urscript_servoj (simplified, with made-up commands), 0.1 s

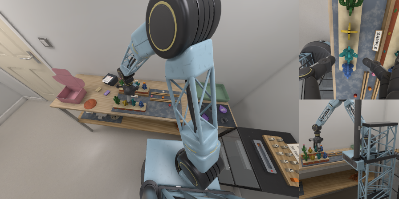R joints -36 27 6 113 -4 39 49, 512 392 970, 1 1 -100, 100 -7 1, 73, tips 0 -49 176, 30 122 159, 0 47 178, -30 123 158. Torso joints 508. Camera 13 209 1650, 59 4 -81, 7 -100 0
servoj([-0.6341, 0.4727, 0.0998, 1.9730, -0.0752, 0.6842, 0.8481])
rq_move(134)
set_thumb([0.000, -0.049, 0.176])
set_index([0.030, 0.122, 0.159])
set_middle([0.000, 0.047, 0.178])
set_ring([-0.030, 0.123, 0.158])
set_torso([0.508])

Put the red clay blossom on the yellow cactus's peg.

servoj([-0.6043, 0.4232, 0.0918, 1.9976, -0.0606, 0.7093, 0.8401])
rq_move(133)
set_index([0.030, 0.125, 0.156])
set_ring([-0.030, 0.124, 0.157])
